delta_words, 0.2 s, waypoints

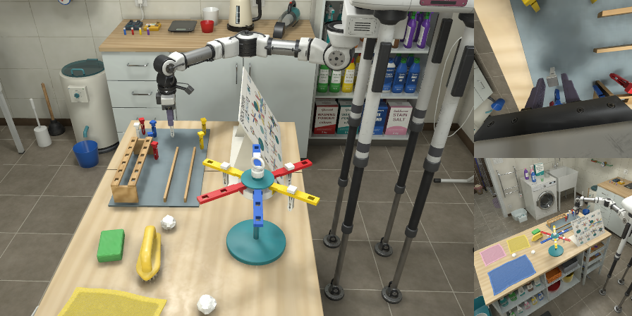R -263 796 1422, 0 100 0, 9 1 -100, 33. Base. Camera 1741, 0 57 82, 100 1 0

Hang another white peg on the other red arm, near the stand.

R right 0 close 33 B500500500
